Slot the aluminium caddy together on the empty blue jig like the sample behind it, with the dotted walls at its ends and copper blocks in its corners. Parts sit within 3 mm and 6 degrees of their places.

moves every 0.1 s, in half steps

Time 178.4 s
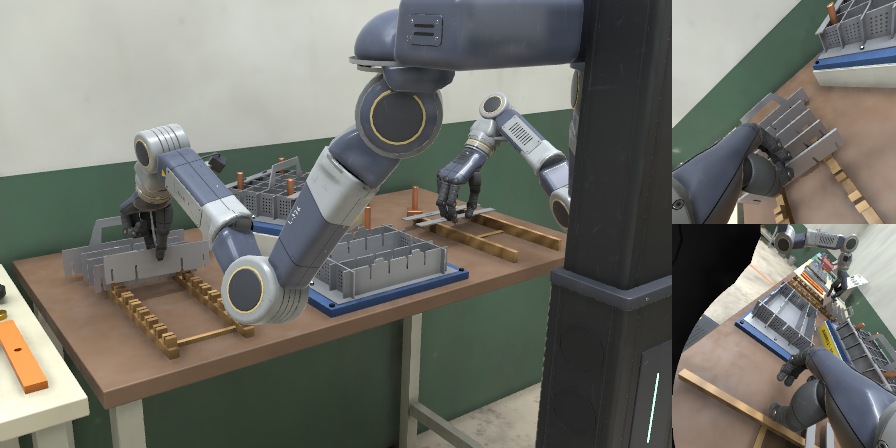C517 R568609612501600500417500444032t515523625i523570625m506570625r490540567l478539560e618592571 L424605543499600500550500414000t515460623i524448626m507449624r490459560l482465561e478594469

L556476485501534498500
L560480486501536498500
L560480486500536500500
L561482484500536500500
L559482484498536499500
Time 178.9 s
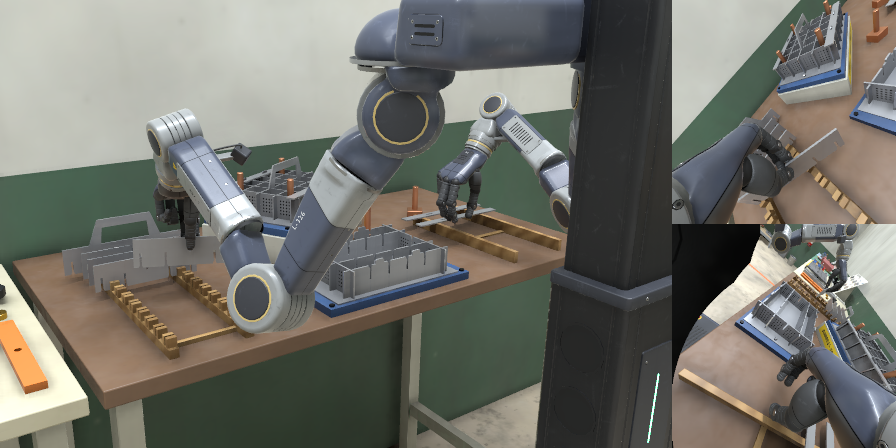C517 R568609612501600500417500444032t515523625i523570625m506570625r490540567l478539560e618592571 L440599539499600500520501402000t515460623i524448626m507449624r490459560l482465561e481595466

L560482486499536497500
L563482490501534498500e499498493
L567484496501534498500
L573486502501536498500
L583490515501536498500
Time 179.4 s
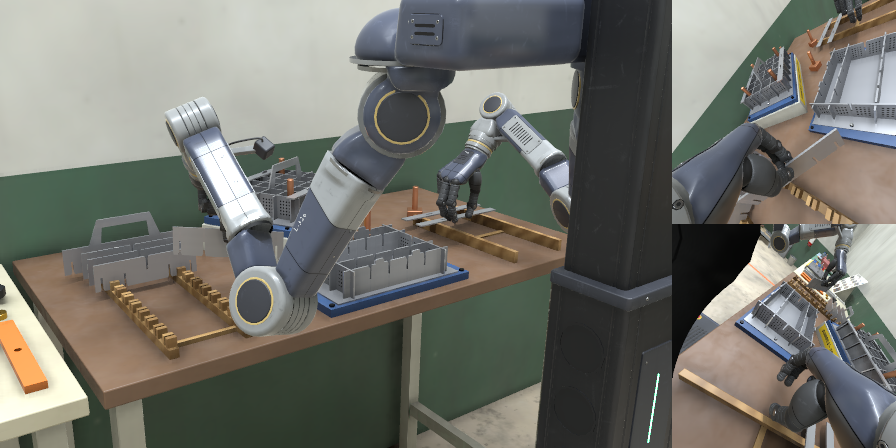C517 R568609612501600500417500444032t515523625i523570625m506570625r490540567l478539560e618592571 L457595538500600501486501401000t515460623i524448626m507449624r490459560l482465561e482596466

L589492526501534498500
L594494535501534498500
L593496541501532498500
L594498544503530497500
L594498546503528497500
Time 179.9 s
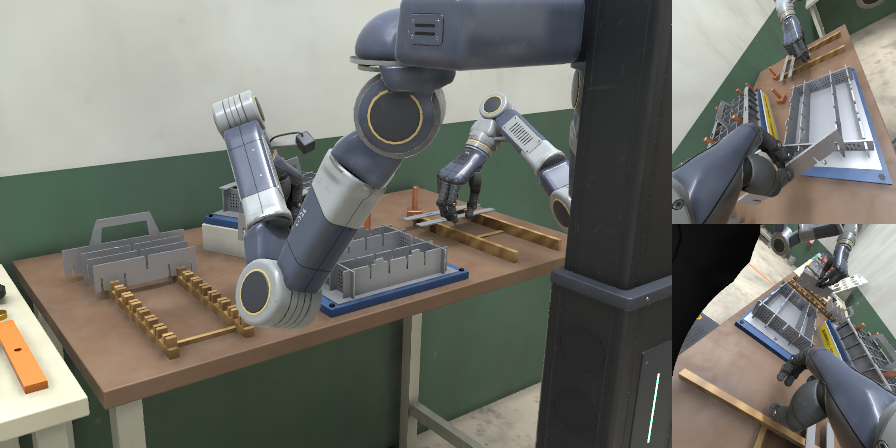C517 R568609612501600500417500444032t515523625i523570625m506570625r490540567l478539560e618592571 L482594548502600501457502410000t515460623i524448626m507449624r490459560l482465561e483596472

L594498546503528497500e493492536
L593498548503528497500e490488539
L591500547503528499500
L592500545503528499500
L594498546503528497500
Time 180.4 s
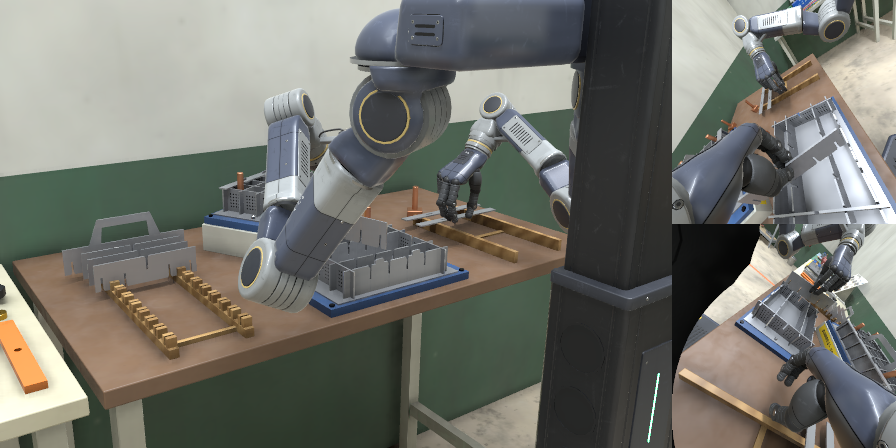C517 R568609612501600500417500444032t515523625i523570625m506570625r490540567l478539560e618592571 L508594561503600502434504425000t515460623i524448626m507449624r490459560l482465561e481593484

L594498546503528497500
L590500544503528497500
L582502541503526497500
L557510529503518499500
L531518515501508498500
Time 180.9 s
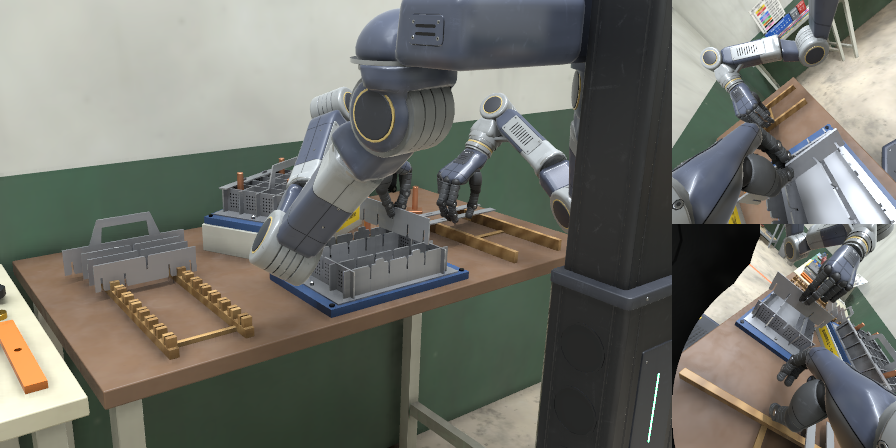C517 R568609612500600500417500444032t515523625i523570625m506570625r490540567l478539560e618592571 L529595572506600503419506442000t515460623i524448626m507449624r490459560l482465561e484588499

L511512505501504498500
hold
hold
hold
hold
hold
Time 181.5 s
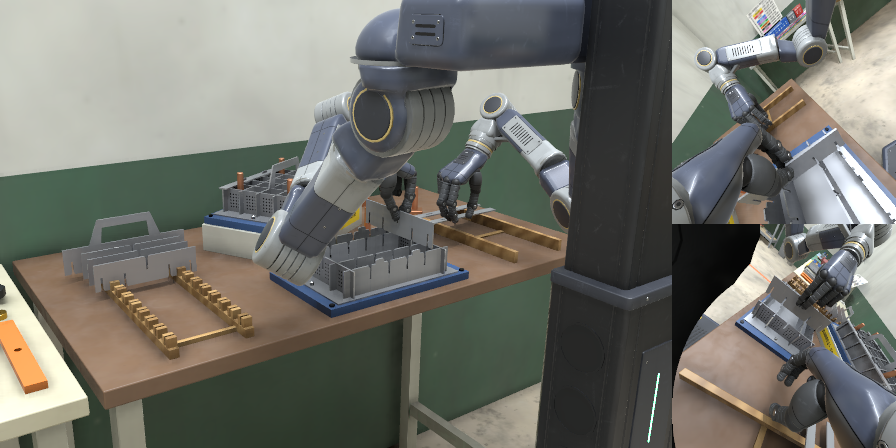C517 R568609612500600500417500444032t515523625i523570625m506570625r490540567l478539560e618592571 L531597574506600503417507444000t515460623i524448626m507449624r490459560l482465561e485589499

hold
hold
hold
L500498496
hold
hold
L499500497
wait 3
L499500497500502500500
L499502497498504499500
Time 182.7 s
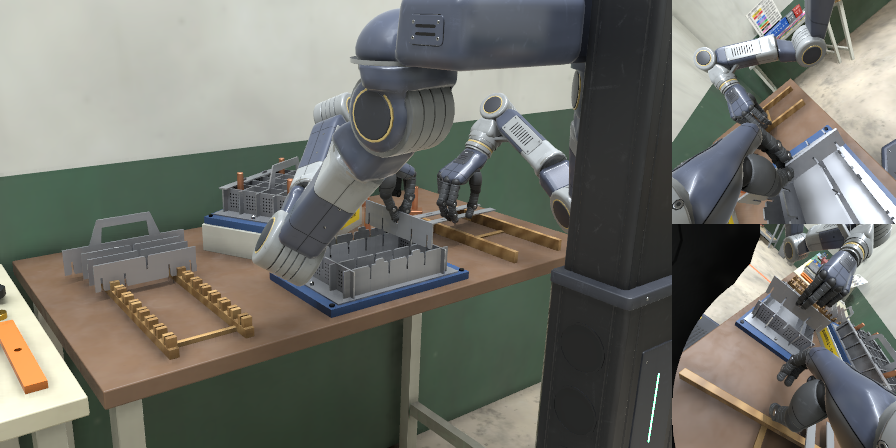C517 R568609612500600500417500444032t515523625i523570625m506570625r490540567l478539560e618592571 L531598574506600502417507445000t515460623i524448626m507449624r490459560l482465561e485589499

L502502496498506499500
L502500496
L499502497500504500500
L499504497
L501508498
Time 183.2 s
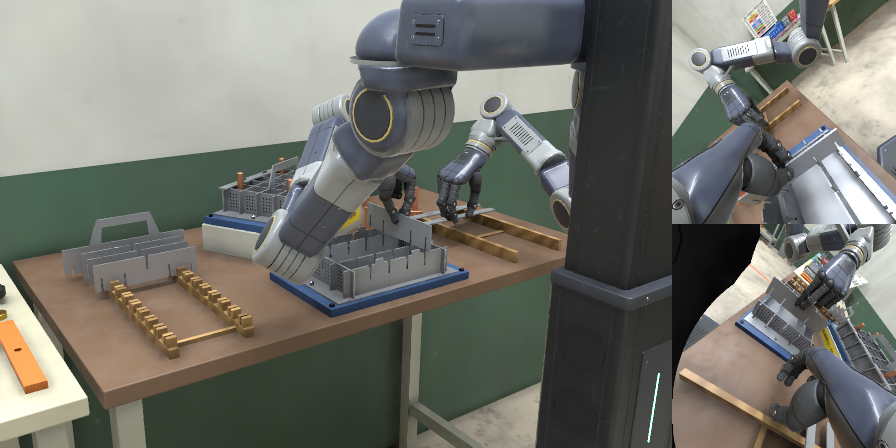C517 R568609612500600500417500444032t515523625i523570625m506570625r490540567l478539560e618592571 L531599574507600501415507448000t515460623i524448626m507449624r490459560l482465561e484588499

L501510498
L499510497
L499510497
L499510497
L499510497
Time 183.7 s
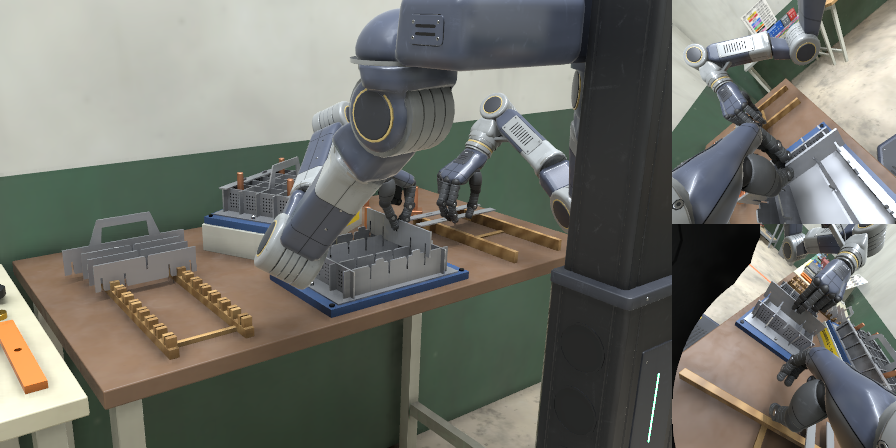C517 R568609612500600500417500444032t515523625i523570625m506570625r490540567l478539560e618592571 L531602574507600501415507448000t515460623i524448626m507449624r490459560l482465561e485590498

L498508499
L498508499
L498510499
L498510499
L498510499
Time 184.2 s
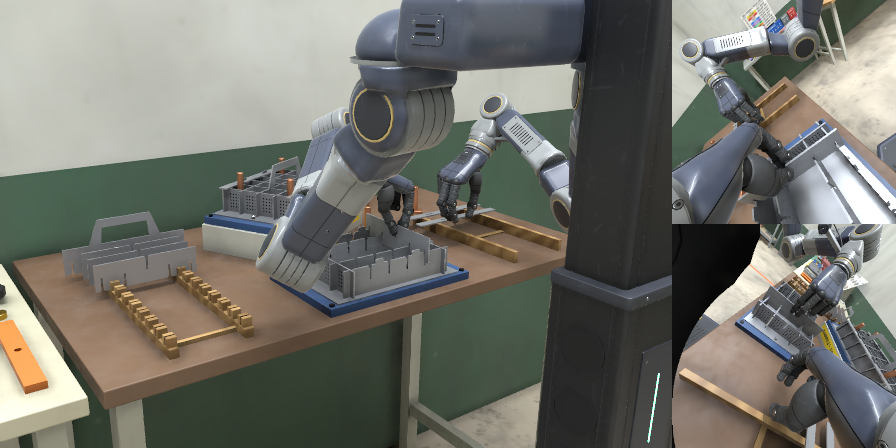C517 R568609612500600500417500444032t515523625i523570625m506570625r490540567l478539560e618592571 L531605574507600501415506448000t515460623i524448626m507449624r490459560l482465561e486591497

L501510498
L501510498
L499510497
L499510497
L499508497
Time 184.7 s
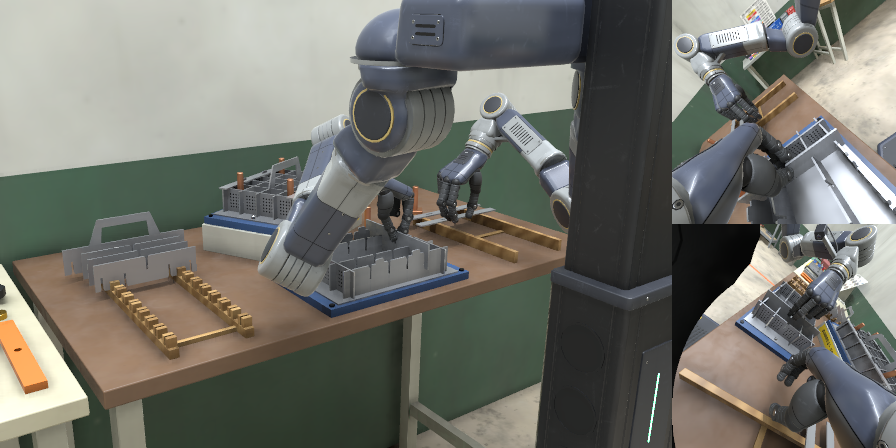C517 R568609612500600500417500444032t515523625i523570625m506570625r490540567l478539560e618592571 L531608574507600501415507448000t515460623i524448626m507449624r490459560l482465561e487592496

L499508497
L501510498
L501510498e496498498
L499510497
L499510497
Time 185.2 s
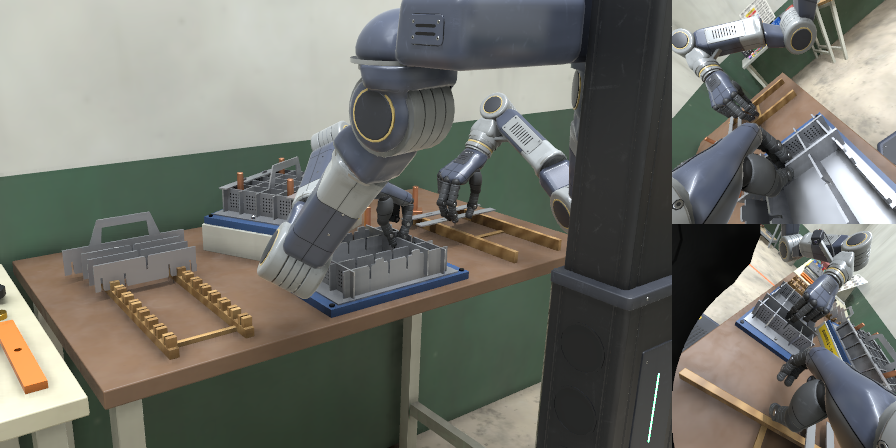C517 R568609612500600500417500444032t515523625i523570625m506570625r490540567l478539560e618592571 L531611574507600501415507448000t515460623i524448626m507449624r490459560l482465561e487592495

L501510498
L501508498
hold
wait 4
L499502497t502481492i497511496m499508496l500500501
L499504497t501500500i500501500m500501500l500499500
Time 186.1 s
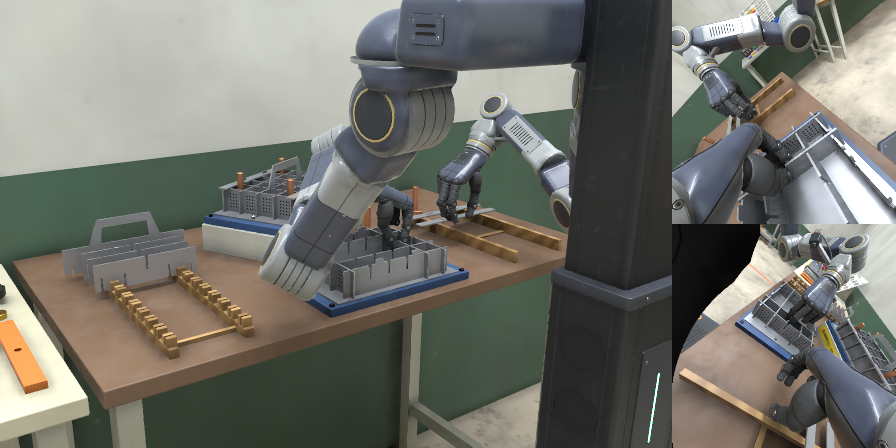C517 R568609612500600500417500444032t515523625i523570625m506570625r490540567l478539560e618592571 L531612575507600501415507448000t516460623i523447626m507448624r490459560l481465561e487593494

L499502497t500502500i500499500m500499500l501500500
L499498497t500503500i500497500m500497500l501500500
L499484497t500503499i500494500m500496499
L497464497500498500500t500507500i500489500m500492500r500500502l500499500
L485438494500494500500t499507501i500491499m500491501r500500503l499498499
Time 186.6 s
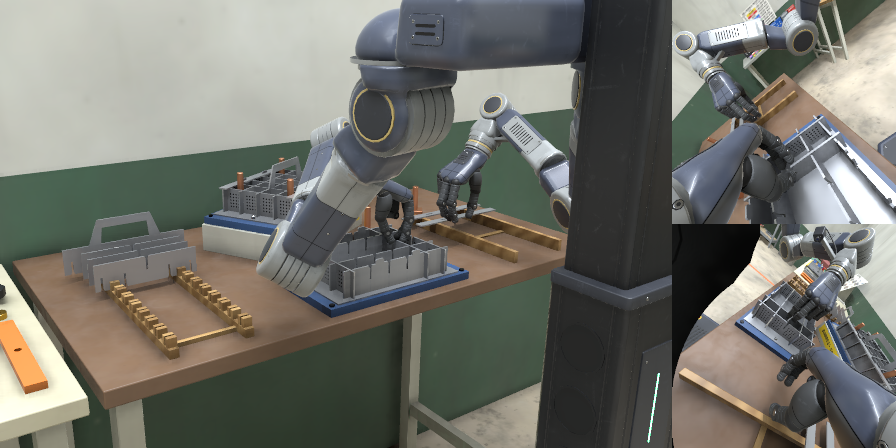C517 R568609612500600500417500444032t515523625i523570625m506570625r490540567l478539560e618592571 L530607574507600501416506447011t516466623i524439626m507442624r490459561l481465561e486592495

L468426489499486502500r500500503
L439448485497476501500r499500503l500499500
L417482480498466499500l500499500
L409498479498464499500r500500502l500499500
L409500479499464502500i500501500r500500502l500499500
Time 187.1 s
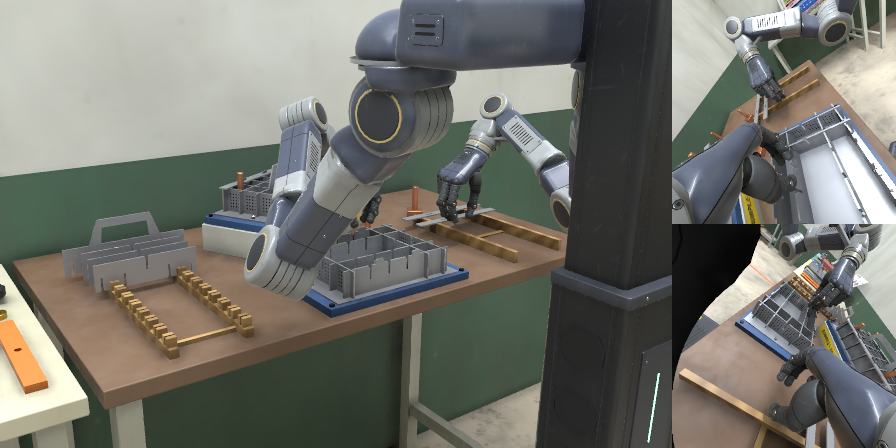C517 R568609612500600500417500444032t515523625i523570625m506570625r490540567l478539560e618592571 L513599571506600501430506428019t515470625i523436625m507437625r490459564l479463560e482592490

L409500479498462504500l500499500e490508461
L409502479497462501500l500499500e490506463
L409502479497464501500
L409500479499464502500
L409500479499462502500l500499499
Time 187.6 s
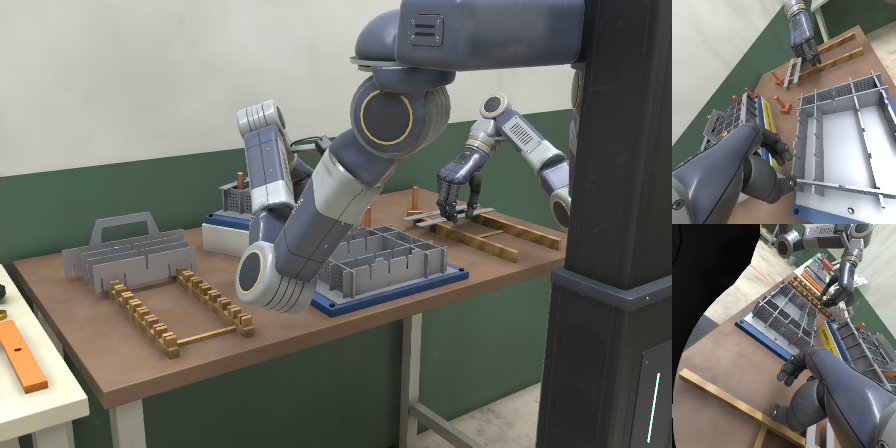C517 R568609612500600500417500444032t515523625i523570625m506570625r490540567l478539560e618592571 L485599565505600502463504407018t515470625i523436625m507437625r490459566l479462560e481594481

L411500480497464501500
L411500480497464503500
L408500481498462504500
L408502481499462502500
L411500480499464502500
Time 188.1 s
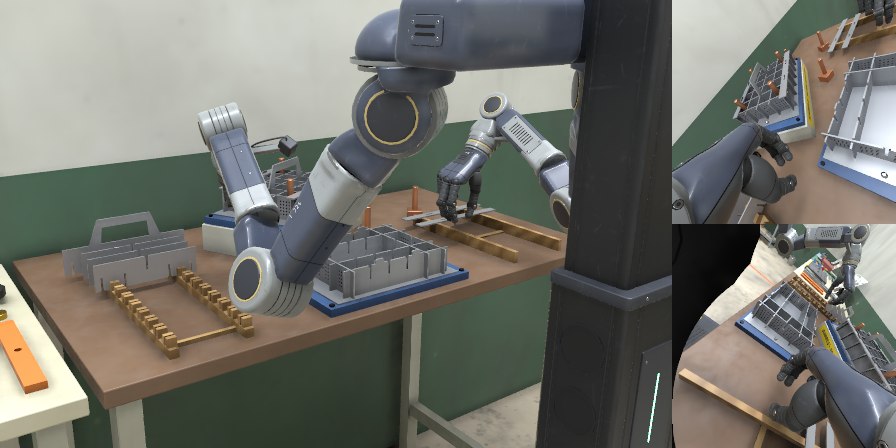C517 R568609612500600500417500444032t515523625i523570625m506570625r490540567l478539560e618592571 L463600561503600502494502400018t515470625i523436625m507437625r490459566l479461559e480594476

L411500480499464502500
L409500479499462502500e482486490
L409500479497462501500
L411500480497464503500
L410500482498464504500
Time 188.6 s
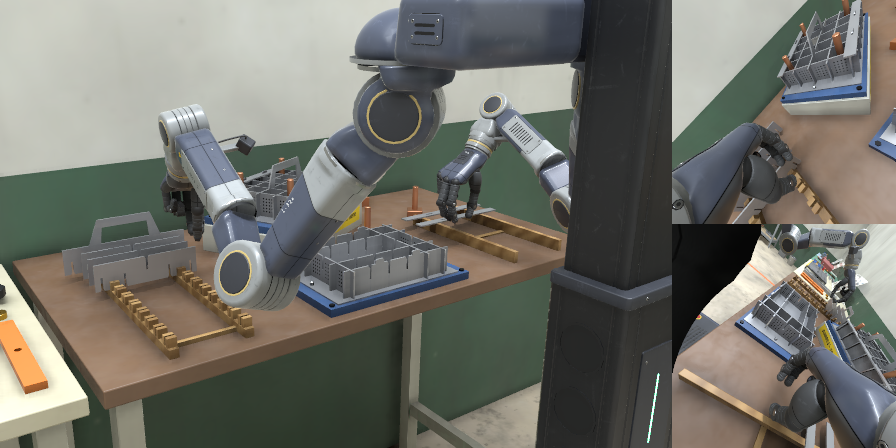C517 R568609612500600500417500444032t515523625i523570625m506570625r490540567l478539560e618592571 L435600555501600500532500405018t515470625i523436625m507437625r490459566l479461559e475590474

L411502480499462502500
L413506481499464502500
L421512482498468504500
L449524487499478502500
L476530494499490502500
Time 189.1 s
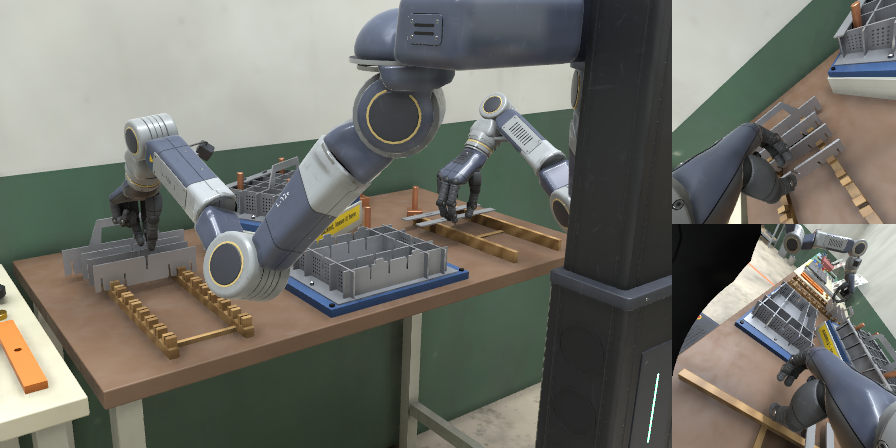C517 R568609612501600500417500444032t515523625i523570625m506570625r490540567l478539560e618592571 L416604551501600500556499417018t515470625i523436625m507437625r490459566l479461559e472587475

L494520498501496503500
hold
hold
L503500499
hold
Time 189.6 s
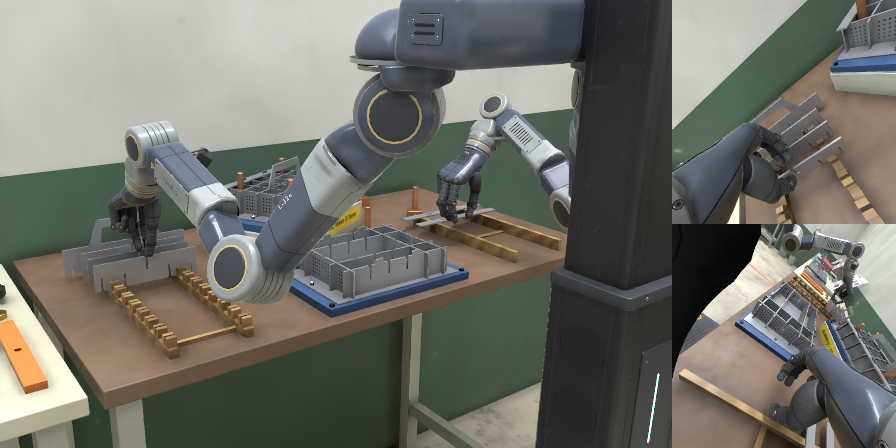C517 R568609612500600500417500444032t515523625i523570625m506570625r490540567l478539560e618592571 L415606551500600500557500418018t515470625i523436625m507437625r490459566l479461559e473588475

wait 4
L503498499
hold
L503498499
hold
hold
L501510498t500494500i500504500m500504500
L500524500
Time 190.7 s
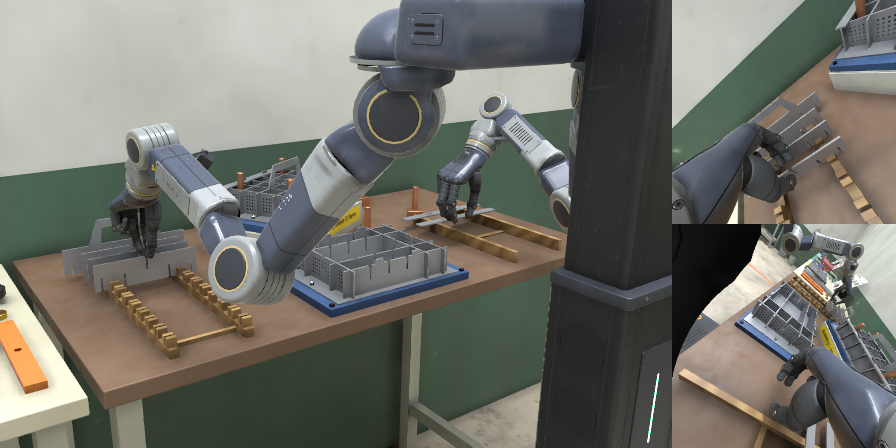C517 R568609612500600500417500444032t515523625i523570625m506570625r490540567l478539560e618592571 L416608551500600500557500418014t515468625i524438625m507438625r490459566l479461559e473589475

L500530500i500505500m500505500
L500526500t500495500i500505500m500505500
L501514498t500495500i500505500m500505500
L501504498t500495500i500505500m500505500
Lt500495500i500505500m500505500
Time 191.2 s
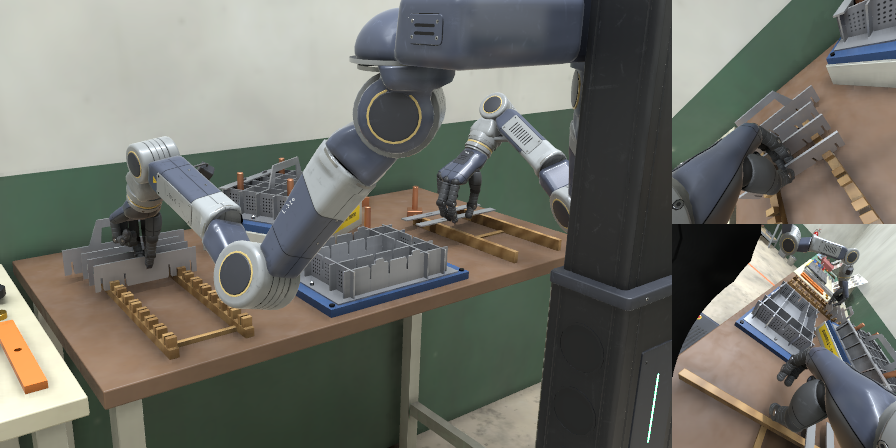C517 R568609612500600500417500444032t515523625i523570625m506570625r490540567l478539560e618592571 L415613552500600500557500418001t515461625i524445626m507445625r490459566l479461559e475590474

Lt500498500m499500500
Lt502483493i498507497m499506496r500500499l500500499
Lt504469484i497513493m498513492r500500497l501500497
Lt506459475i495519489m498519488
Lt506462477m499518489r500500497
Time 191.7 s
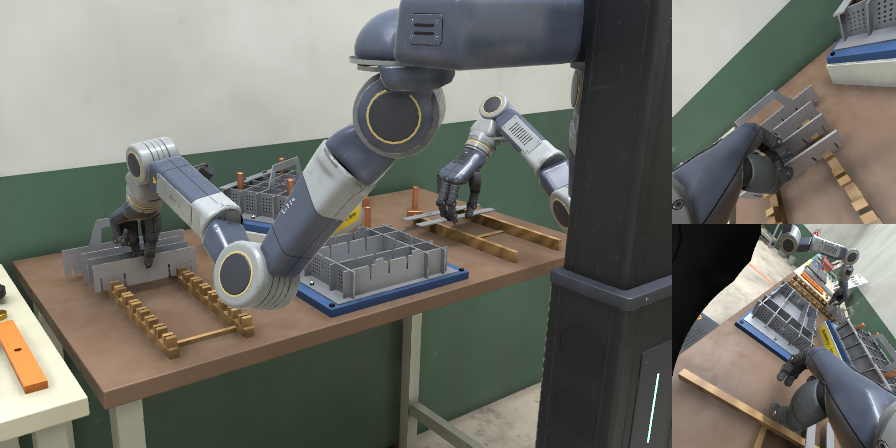C517 R568609612501600500417500444032t515523625i523570625m506570625r490540567l478539560e618592571 L415613552500600500557500418000t515458624i525446625m506446625r490459563l479461557e475590474

Lm500519489r500500497l501500497
hold
Lr500500498l502502503
Ll502502504
hold
